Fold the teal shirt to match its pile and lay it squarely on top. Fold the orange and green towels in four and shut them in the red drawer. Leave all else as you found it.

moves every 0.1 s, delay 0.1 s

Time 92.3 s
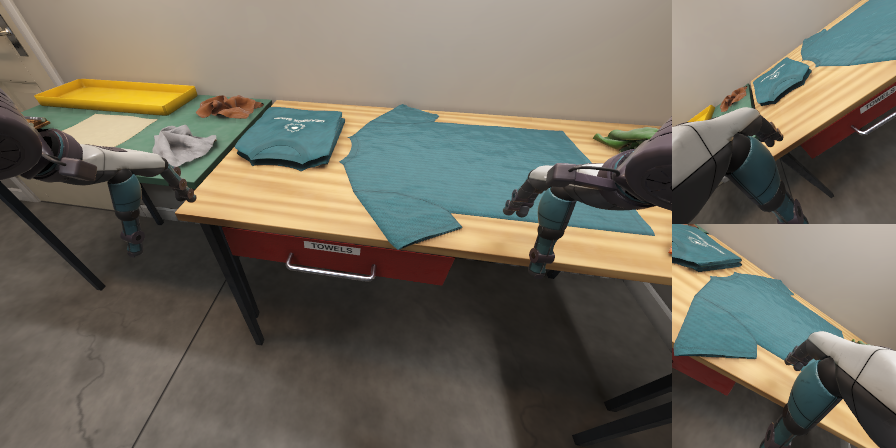C544 R580587333500600500521500598119t521486652i530630654m506630655e652581237 L420588344500600499479499402119t521513652i530370654m506370654e335580251 E512544

hold
E490499
E466497
E432495
E400492
E378491
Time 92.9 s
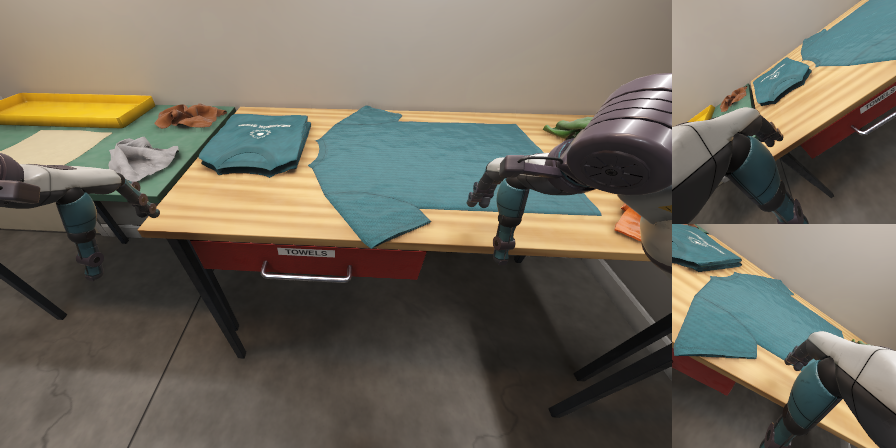C543 R561587345500600500504500600119t521486652i530630654m506630655e649581262 L402588329500600499495499400119t521513652i530370654m506370654e334580223 E503543

E373490
E384491
E412493
hold
hold
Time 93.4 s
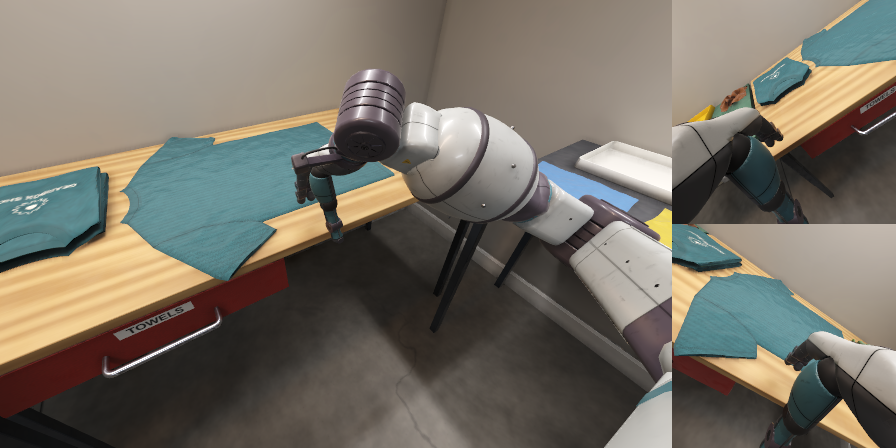C540 R486588359500600500447500585119t521486652i530630654m506630655e605582340 L363589257501600500552499415119t521513652i530370654m506370654e366581131 E469540

hold
hold
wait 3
R500499500 L500499500
R500494500e503488501 L500494500e500492498
R500486500e506475501 L500487500e499482497
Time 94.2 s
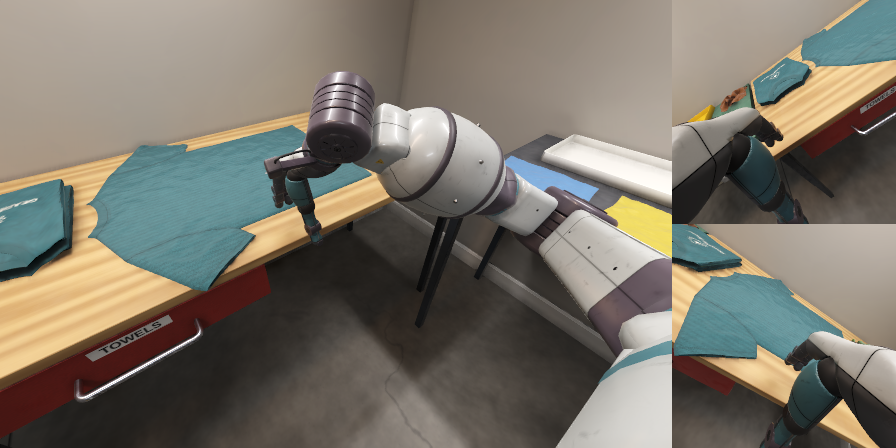C540 R480588358500600500443500582119t521486652i530630654m506630655e599582345 L362589251501600500556499417119t521513652i530370654m506370654e371581124 E466540

R500478500e507467501 L500479500e499474496
R500475499e505466500 L501475499e499471497
R500470500e504466501 L500471500e498467497
R500473500e503469500 L500473500501500500500e498469497
R500477500e503473499 L500477501e499474498
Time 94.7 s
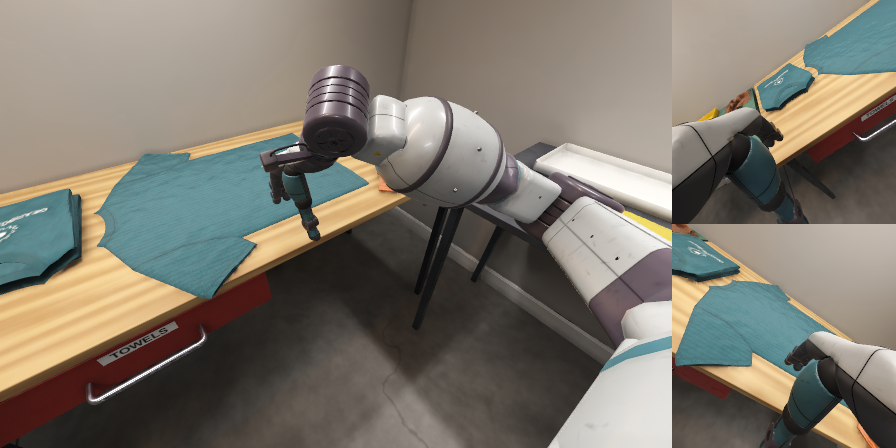C540 R479586360500600500443500582119t521486652i530630654m506630655e600576348 L361587253500600500556500417119t521513652i530370654m506370654e368577125 E466540

R500479500e503475499 L500479500500500500500e499476499
R500479501501500501500e503476498 L499479500e499476499
R500480501e503476498 L499480500e500477498
R500481500500500500500e502476499 L500481500e500477498
R500481500e501476499 L501481500e500477498
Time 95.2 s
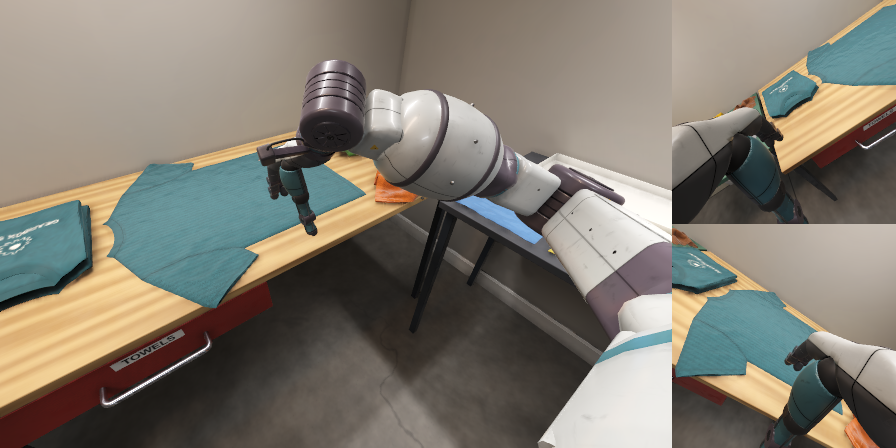C540 R477586363500600501443499582119t521486652i530630654m506630655e600574350 L359586255500600500556500417119t521513652i530370654m506370654e366575126 E466540

R500484500e503478498 L500484500e501478498
R500491500e504481497 L500490500e502483497
R500498500499500500500e503490498 L500498500
hold
R500501500
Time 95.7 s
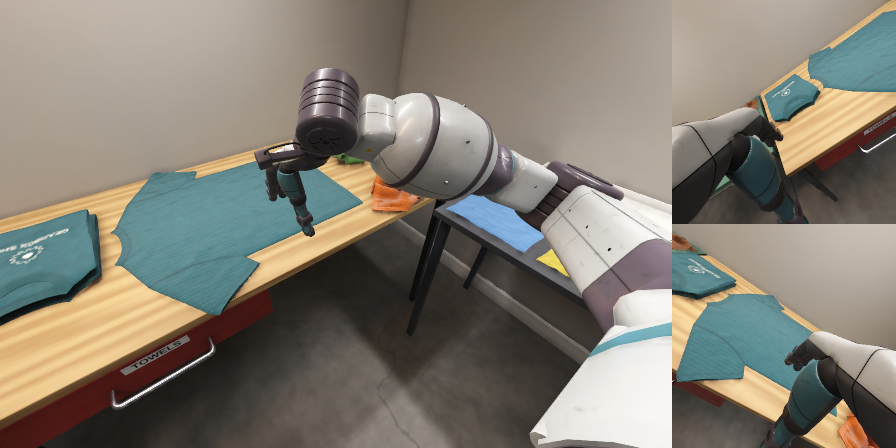C540 R476589365500600500443500582119t521486652i530630654m506630655e600573351 L358589257500600500556500417119t521513652i530370654m506370654e366575127 E466540

hold
hold
hold
B501497500
B502492500
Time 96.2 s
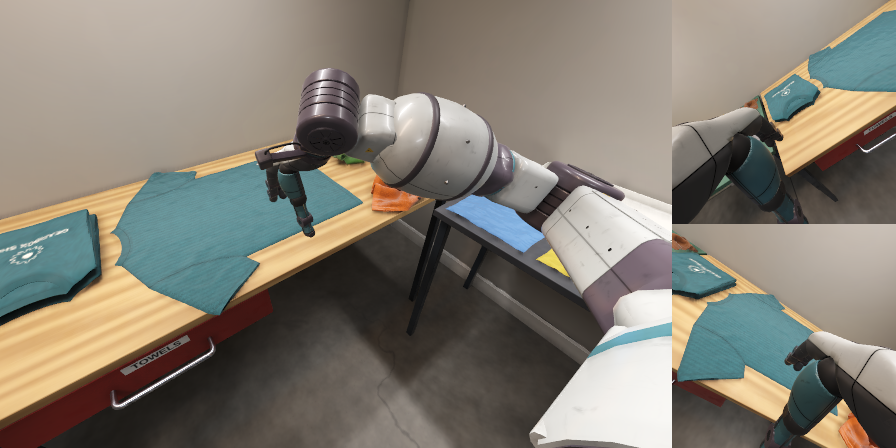C540 R476589365500600499443500582119t521486652i530630654m506630655e600573351 L358589257500600500556500417119t521513652i530370654m506370654e366575127 E466540

L501499501499500500500 B503487500
B505483500
B506479500
B507475500
R500500500 B507472500
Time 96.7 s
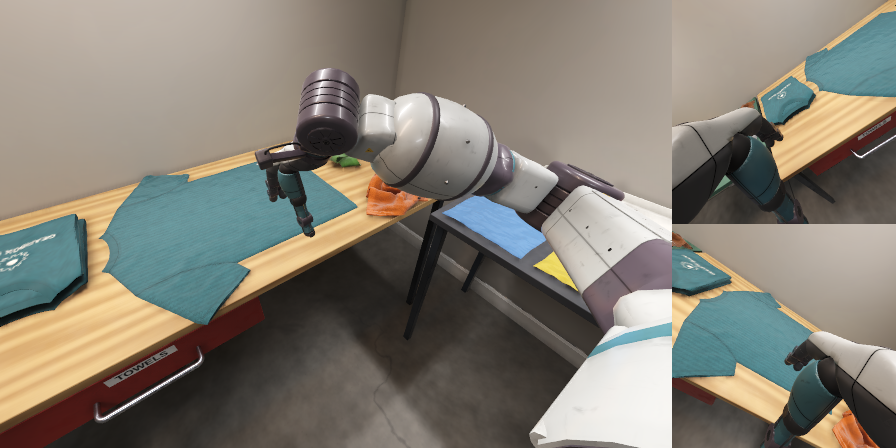C540 R476589365500600500443500582119t521486652i530630654m506630655e599573350 L358589257501600499556499417119t521513652i530370654m506370654e365574126 E466540

B508469500
B509466500
B510464499
L500500501 B510462499
B511462500
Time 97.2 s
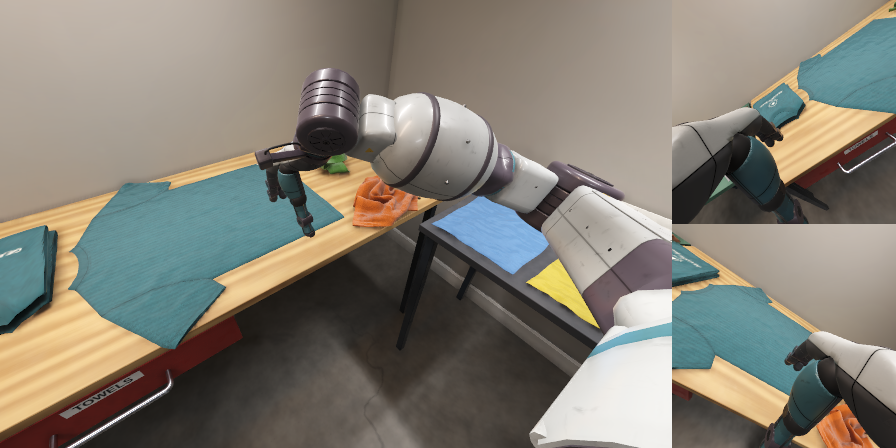C540 R476589365500600500443500582119t521486652i530630654m506630655e598573349 L358589257500600500556499417119t521513652i530370654m506370654e364574125 E466540

B511462500
B510462500
B509463500
B509465500
B509468500
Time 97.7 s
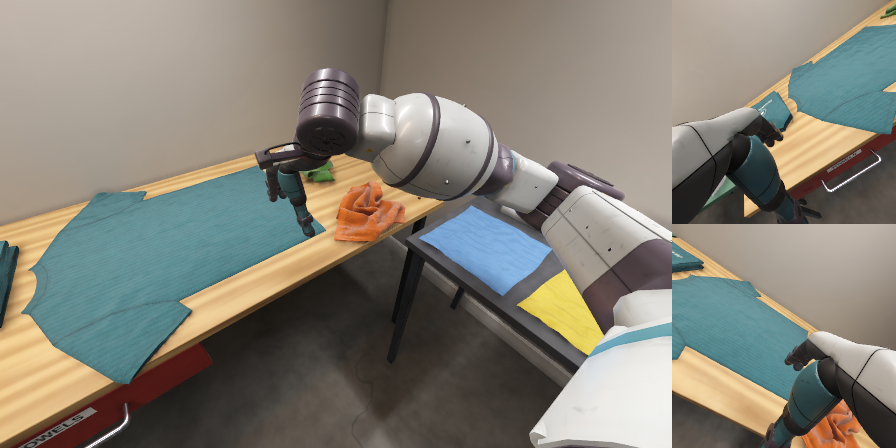C540 R476589364500600499443500582119t521486652i530630654m506630655e598573349 L358589257500600499556499417119t521513652i530370654m506370654e364574126 E466540

B509470500
B508473500
B506477499
B505481499
B504485500
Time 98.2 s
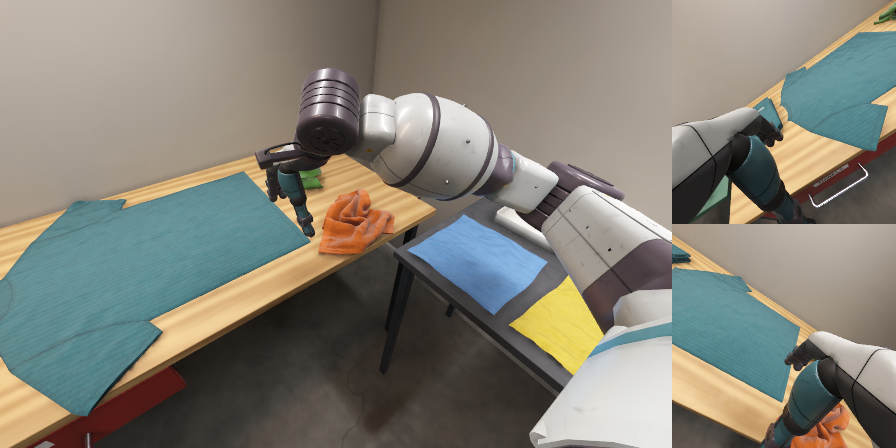C540 R476589364500600499443501582119t521486652i530630654m506630655e599573350 L358589257500600499556499417119t521513652i530370654m506370654e365574126 E466540

B503490501
B501495500
hold
hold
hold
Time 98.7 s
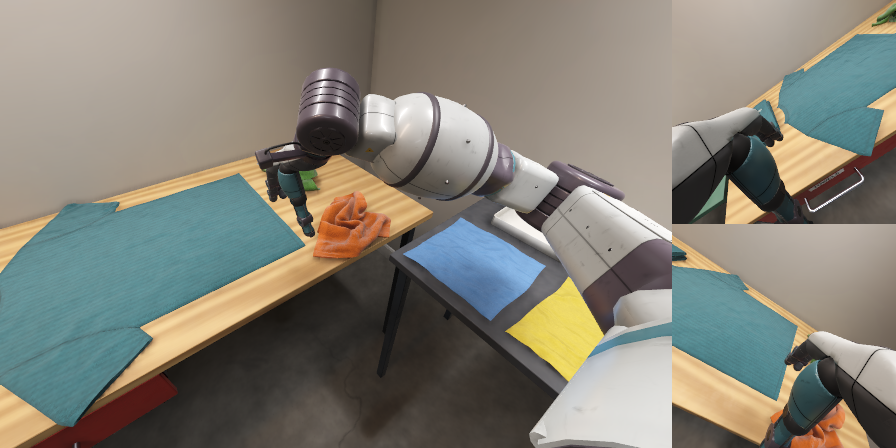C540 R476589365500600499443500582119t521486652i530630654m506630655e600573351 L358589257500600499556499417119t521513652i530370654m506370654e365574127 E466540

hold
hold
E502500
E518501
E548502
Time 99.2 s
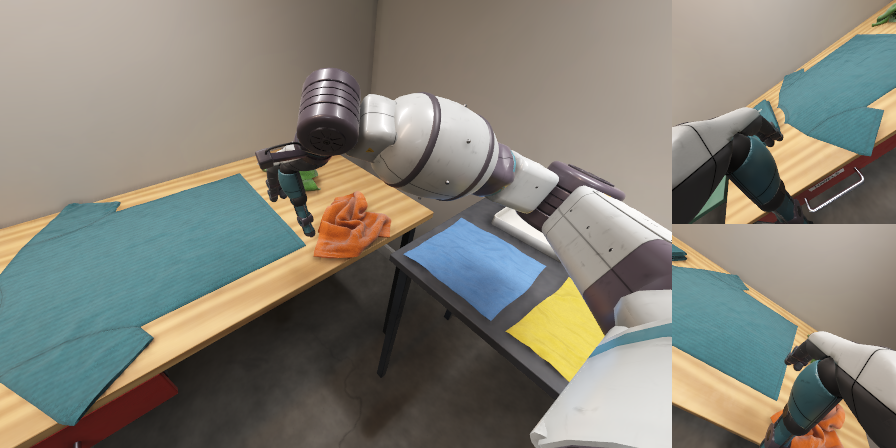C540 R477589365500600499444500583119t521486652i530630654m506630655e600573350 L358589257500600499556499417119t521513652i530370654m506370654e365574128 E466540

E581503
E604504
E608504
E591503
E558502
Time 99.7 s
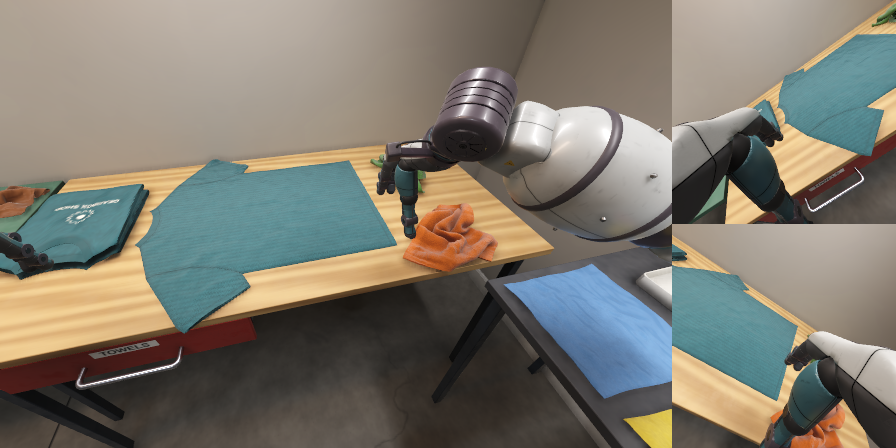C541 R537588361500600500485500599119t521486652i530630654m506630655e643572295 L384589316500600499514499401119t521513652i530370654m506370654e334573196 E492541

hold
hold
hold
hold
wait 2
R501501504t500501501i500499501m500498500 L506501503t500499500i500501500m500502500
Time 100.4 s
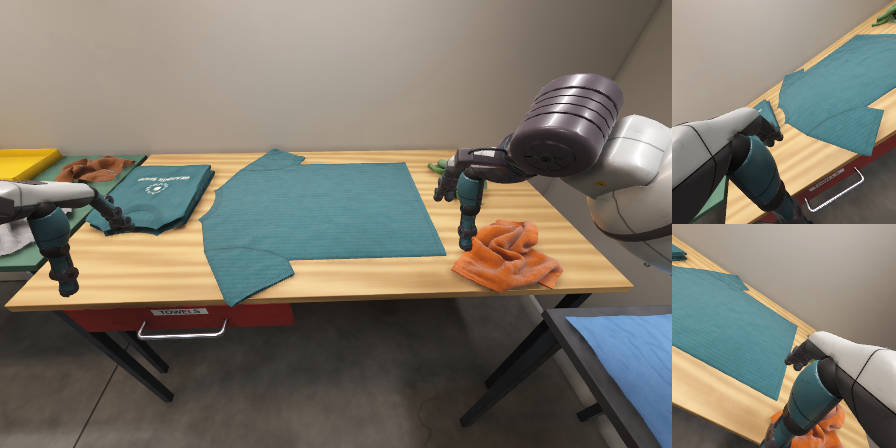C542 R556588354500600500499500600119t521486652i530630654m506630655e651572273 L398589332500600499500499400119t521513652i530370654m506370654e331573220 E500541

R502503509t500505501i500495501m500495500 L513502507t500495501i500505501m500505500
R503504512t500508501i500492501m500492500 L517504509t500492501i500508501m500508500e494469512
R504505512t500511501i500491500m500490500 L517505508500499500500t500490501i500510501m500510500e497485513
R503505511t500512501i500495499m500489500 L516505508t500489500i500510500m500511500e506514521
R503507513i500497498m500489500 L519506509t500489500i500510500m500511500e512535527
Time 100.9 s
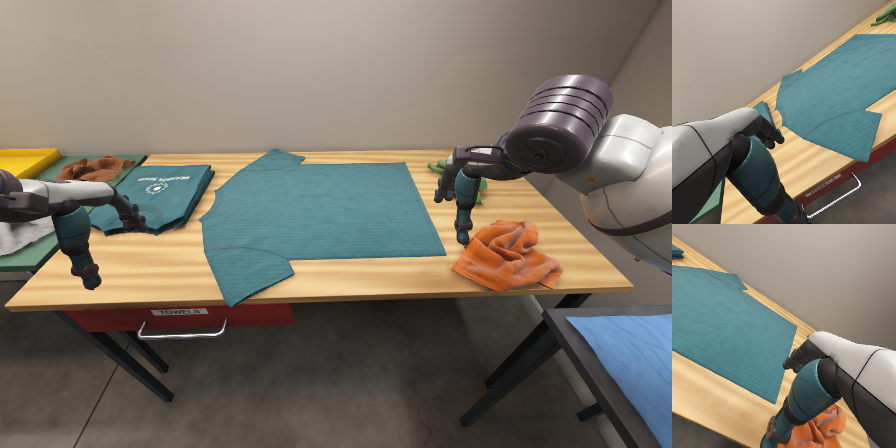C542 R557590359500600499499501600108t521493653i530619657m506622654e650573274 L404590335499600499500499400107t522506653i530379655m506378654e329564225 E500541

R504509516500499500500i500496499m500489500 L523509512t500489500i500510500m500511500
R504511518t500501498i500493499m500489500 L526511513t500489500i500510500m500511500
R505513517t500504499i500491500m500489500 L527512513500499500500t500489500i500511500m500511500
R505514516t500508500i500490500m500489500 L525513512t500489500i500510500m500511500
R504514515501499500500t500510500i500489500m500489500 L523514511501499500500t500490500i500511500m500511500
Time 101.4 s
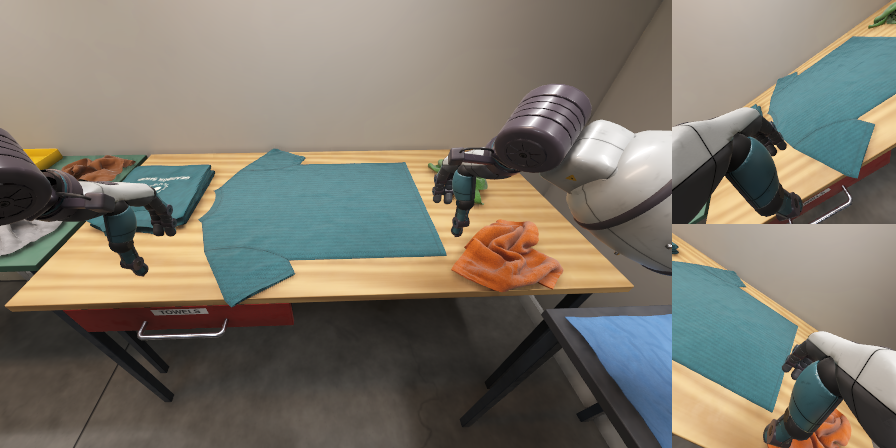C542 R559595367500600499498501600083t522504653i530609654m506605654e649575275 L417595341500600499501499400073t522489653i530395655m506395654e338582242 E500541

R504514514t500511500i500489500m500495500 L521515510t500502500i500500499m499500500
R504515513t500510500i500489500m500495500 L520515510t500492499i500507499m500503499
R504517512t500510500i500495500m500496500 L520516510t500501500i500502500m500502500
R503518512t500498500i500499500m500499500 L519517510500499500500t500496500i500504500m500505500
R503518511t500508499i500493499m500495499 L517518509t500497500i500502500m500504500
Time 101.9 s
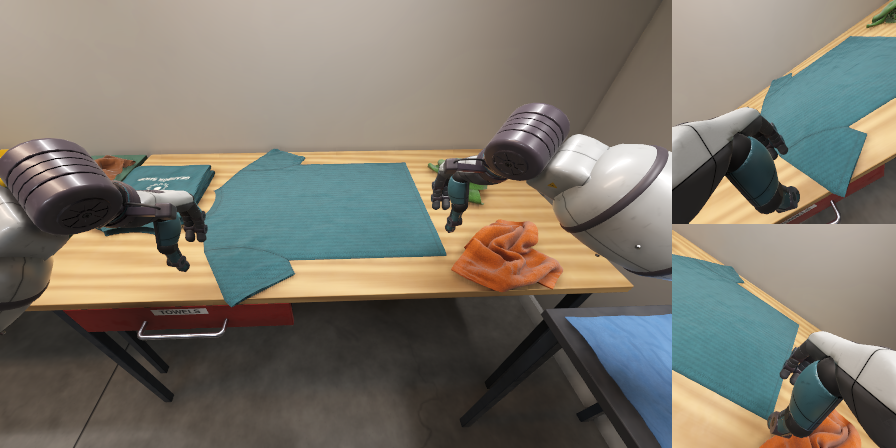C542 R561603374500600499498501600055t522519654i530594655m506594655e647578276 L428603346500600500502500400054t522479653i530406654m506404654e346594253 E500541

R502518510501499500500t500501500i500498500m500499500 L516518508t501486498i500508499m500503499
R503519509t500505500 L515519507t500499500i500501500m500501500
R503519508t500508499i500496500m500498500 L514519507501499500500t499500500i500500501
R503520507t500502500i500501500m500501500 L513520507t499505501i500497501m500500501
R502521507 L512520507
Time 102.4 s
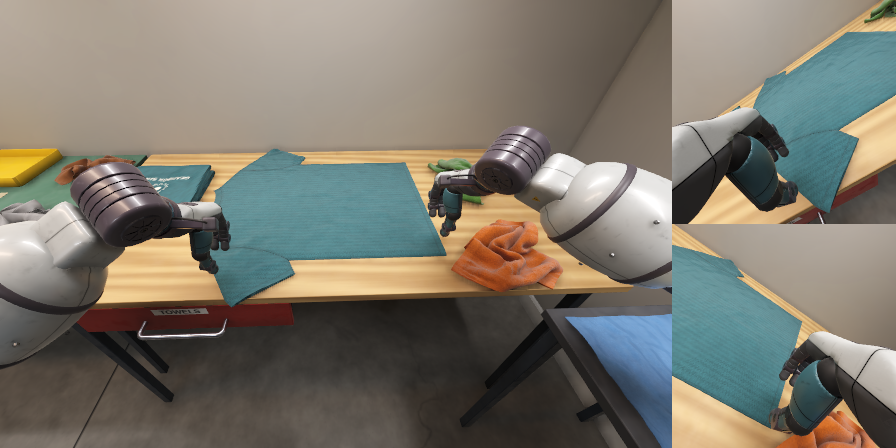C542 R563613380500600500497500600047t522524653i530591655m506591654e646582275 L437613351500600500503500400046t522475653i530409654m506407654e354602258 E500541

R502523506 L511523506
R502525505 L509525505
R501523504 L507523503
R501518502 L505518503
R501511501 L503511501
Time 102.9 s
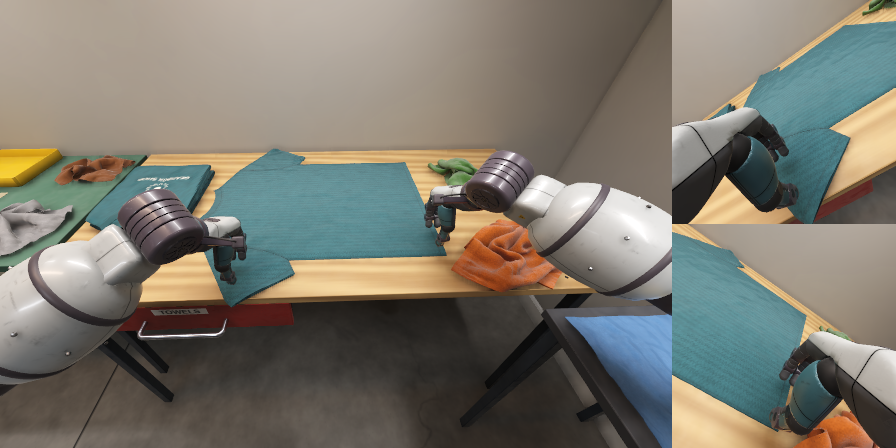C542 R564625383500600500497500600048t521524653i530592655m506592654e645586274 L442625354500600500503500400048t521476653i530408655m506407655e359609258 E500541

L501505500
L500500500
hold
hold
R500503500 L500502500
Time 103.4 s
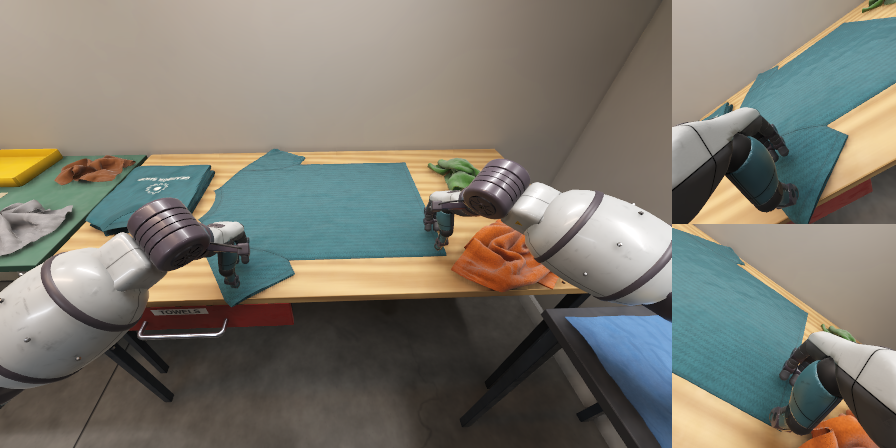C542 R564628383500600500497500600048t521524653i530592655m506592654e645587274 L443628354500600500503500400048t521476653i530408655m506407655e359610257 E500541

R500506500 L500506500
R499509500 L500509500
R499509500 L500509500
R500507500 L500507500
hold
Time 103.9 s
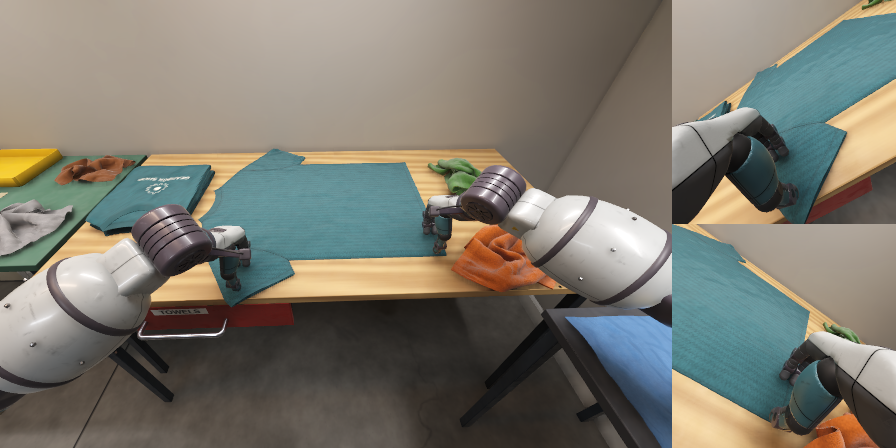C542 R564632383500600500497500600048t521524653i530592655m506592654e645588273 L443631354500600500503500400048t521476653i530408655m506407655e359611256 E500541

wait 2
R500500500
R500501500 L500501500
R500503500 L500503500
R500504500 L500503500
R500504500 L500503500
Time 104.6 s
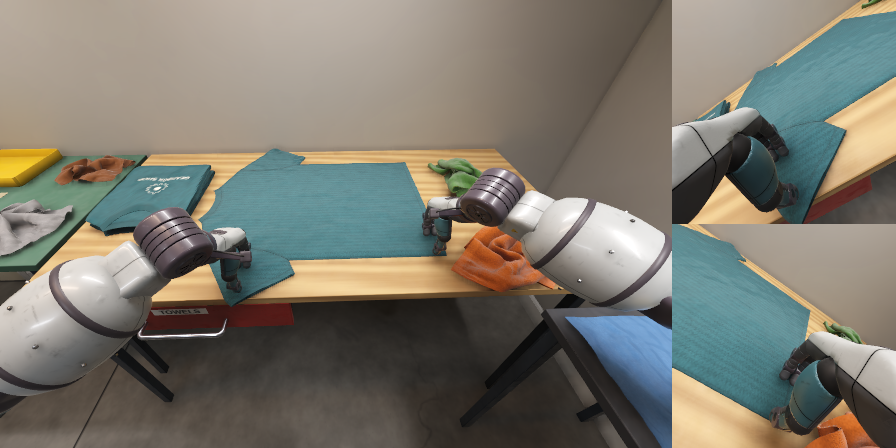C542 R564633383500600500497500600048t521524653i530592655m506592654e645588273 L443633354500600500503500400048t521476653i530408655m506407655e359611256 E500541

R500503500 L500503501
R500503500 L500503500
R500503500 L500503500
R500503500 L500503500
R500503500
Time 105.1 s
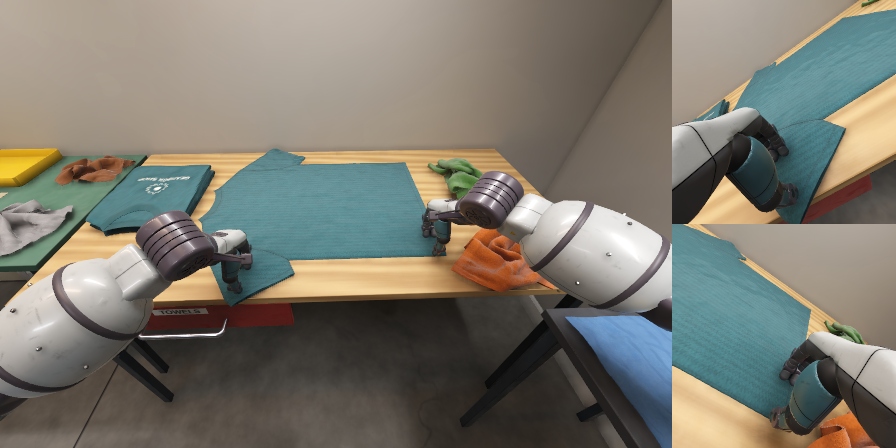C542 R564634383500600500497500600048t521524653i530592654m506592654e644589273 L443634354500600500503500400048t521476653i530408655m506407655e360612255 E500541

Rt500499500
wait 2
Ri501500500 L500502500
R500504500m500500501
L500502500
Rt500499500 L500503501
hold
L500503500
Rm500501500
Ri500501500 Li500500499
hold
Ri499501501
Rm499501501
Rt500503500i500497500m500497500 Lt500497501i500502501m500504500
Rt500505500i500494500m500495500 L500504501t500495500i500503501m500505500
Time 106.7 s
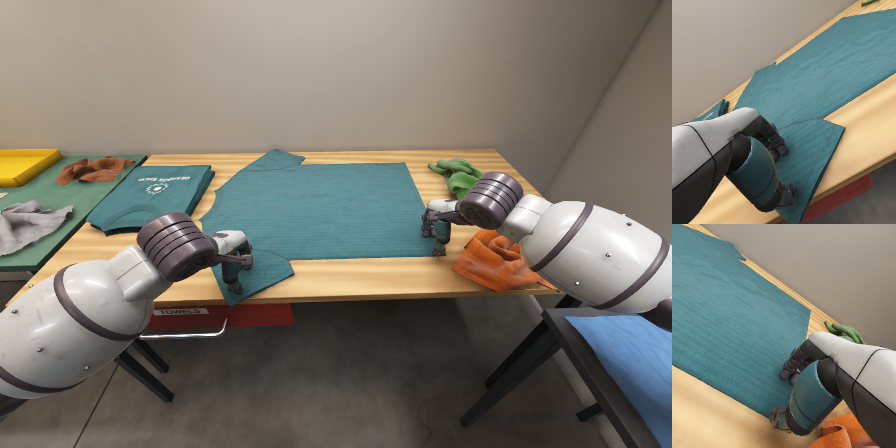C541 R564634383500600501497499600048t521524653i529592655m505592655e644589273 L443635354500600500503500400048t521476653i530408654m506408655e360612255 E500541

Ri500493500m500495500 Li500504500m500505500
Rt500504500m500495500 L500504501t500494500i500505500m500505500
Rt500504500i500493499m500495500 Li500506500m500505500
R500504500t500504500i500493499m500495500 L500503500t500495500m500505500
Rt500504500i500493500m500495500 Lt501494500i500505500m500506500
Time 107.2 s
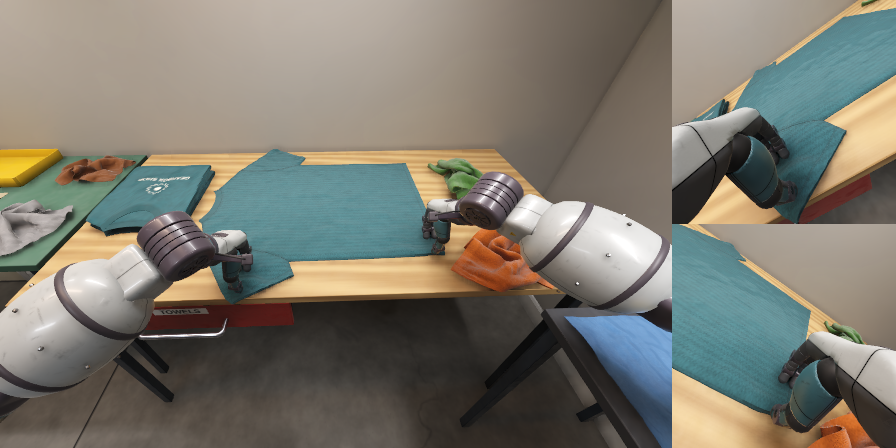C541 R564634383500600501497499600035t521529653i530584655m506585654e644589273 L443634354500600500503500400037t521472654i530414655m506414655e360612255 E500541

Rt500504500m500495500 Lt501494500i500506500m500506500
Rt500505500i500495500m500495500 Lt501494500i500506500m500506500
Rt500505500i500493500m500495500 Lt500494500i500506500m500506500
Rt500505500i500493500m500495500 Lt500494500i500506500m500506500
Rt500505500i500494500m500495500 Lt500494500i500506500m500506500
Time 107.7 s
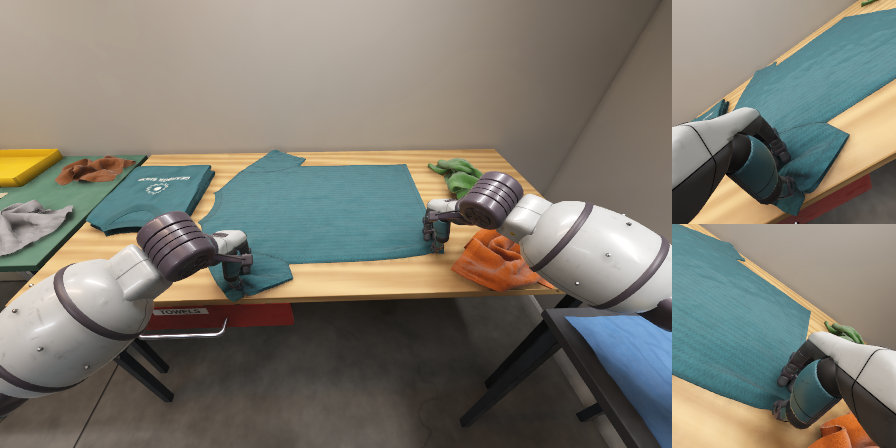C541 R564634383500600501497499600022t521535653i530577655m506577654e644589273 L443634354500600500503500400023t521465654i530422655m506422655e360612255 E500541

Rt500505500i500493499m500495500 Lt500493499i500506499m500506499
Rt500505500i500493499m500495500 Lt500493499i500507499m500506499
Rt500505500i500493500m500495500 Lt500493500i500506500m500506500
Rt500506500i500494500m500495500 Lm500505500
Rt500506500i500494500m500495500 Lt501495500i500505500m500505500
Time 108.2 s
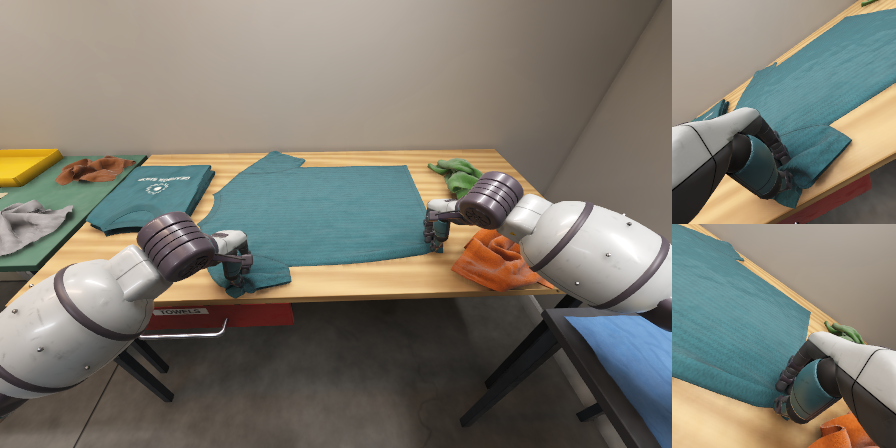C541 R564634383500600501497499600008t522541654i529568655m506570654e644589273 L443634354500600500503500400006t521457654i530431655m506431655e360612255 E500541

R500505500t500507500i500493499m500495500 Lt501493500i500506500m500506500
Rt500507499i500497499m500495500 Lt501493499i500506499m500506499
Rt500504499m500494500 Lt500493500i500506499m500506500
Rt500511497i500492497m500498499 Lt501490497i500508497m500504498
R500504500t502524491i499482493m501494496 Lt502475491i499518493m501508496
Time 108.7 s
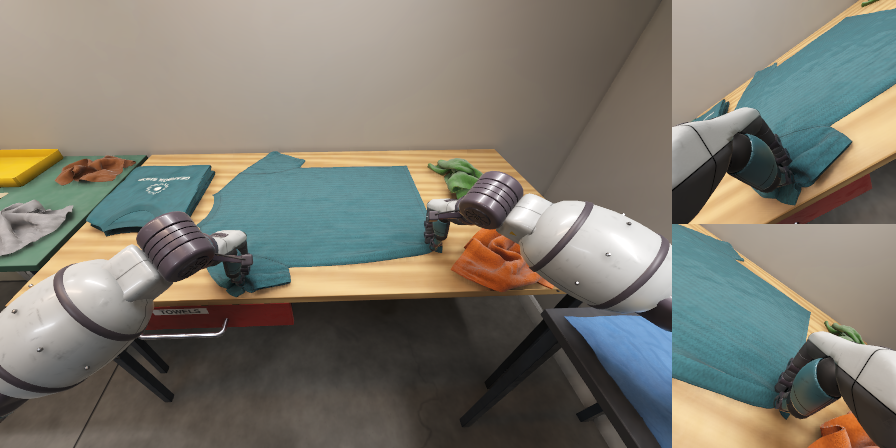C541 R564634383500600501497499600000t521544654i530566655m506564655e644589273 L443634354500600500503500400000t521453655i530434656m505437655e360612255 E500541

Rt504537484i499474489m501491494 Lt504461483i498528488m501513493
R501504501t505541481i498472487m501489494 Lt505458480i498530486m502513493
R501504501
Rt506541481 Lm502512493
Ri498473487
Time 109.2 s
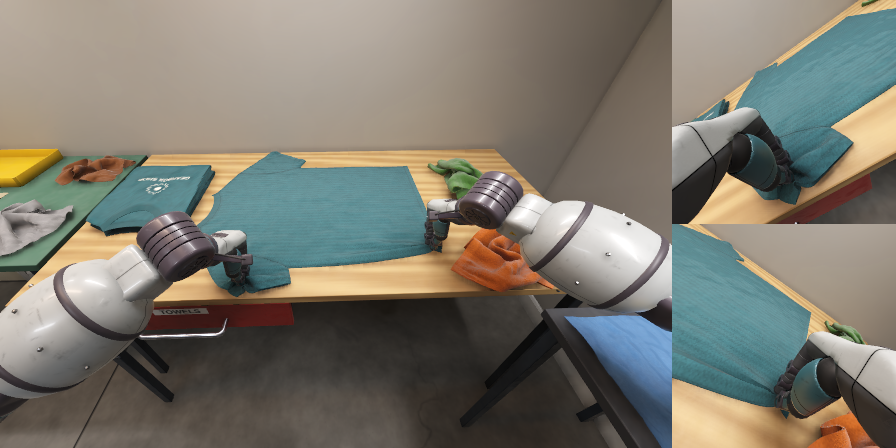C541 R564634383500600500497500600000t521546654i530562655m506562653e644589273 L443634354500600500503500400000t522453654i530437655m511438655e360612255 E500541

Rt506541481 Lt505457479
hold
hold
L500504501t507458480m501513493
hold
R501505501
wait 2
R501504500
L500503500
hold
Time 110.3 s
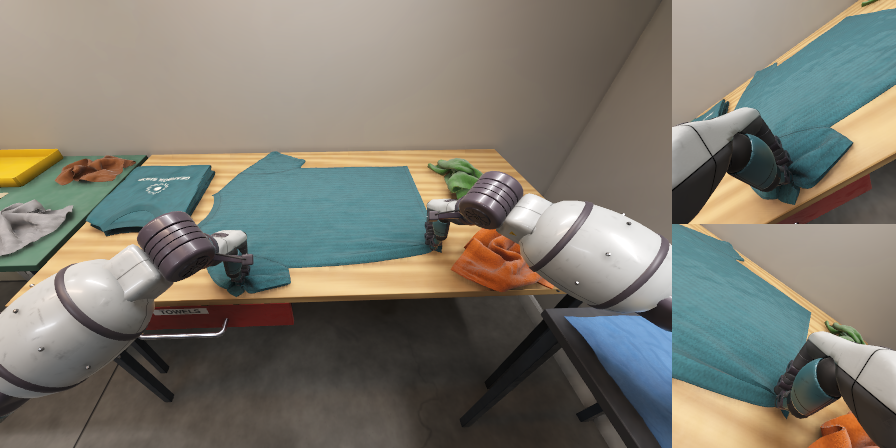C541 R564634383500600500497500600000t520546654i530561654m506562653e644589273 L443634354500600500503500400000t520452654i530437655m506439654e360612255 E500541

L500504500
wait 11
R501503501 L500499502
R501501502 L500494504
R500497503 L500487507
R500494503 L500481508
R500493503500499499500 L500480509
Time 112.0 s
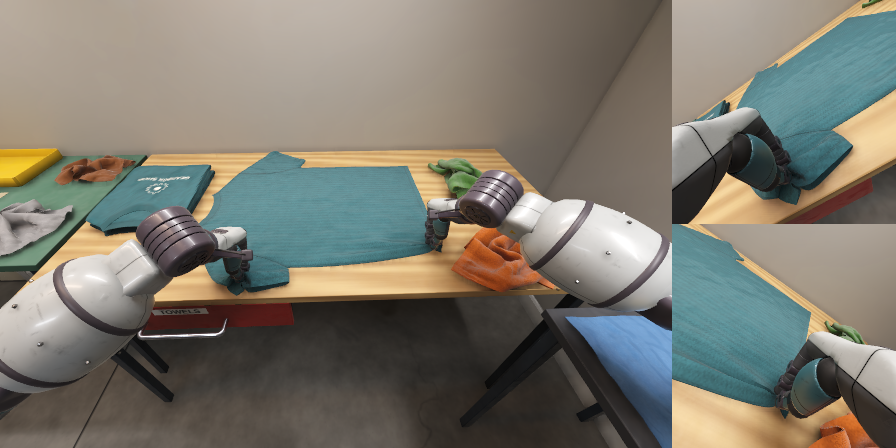C542 R564633384500600500497500600000t520546654i530561654m506562653e644589273 L443632355500600500503500400000t519452654i530438655m506439655e360612257 E500541

R500493503 L500481510
R500493504 L500482511
R500494504 L500482512
R500494504499500500500 L501484513499500499500
R500494504 L500484514
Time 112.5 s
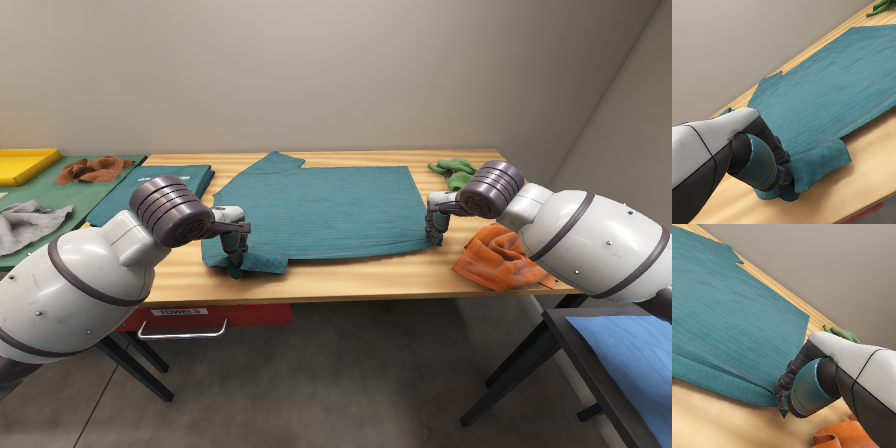C542 R564630385501600500496500600000t520547654i530561654m506562653e643587275 L443621361500600500503500400000t519452654i530438655m506438655e363609264 E500541

R500494505499500500500 L500485515499500500500
R500495505498500500500 L500486516
R500495506 L500486518499500500500
R500496506499500500500 L499487519498500500500
R500496506499500500500 L500488519498500500500
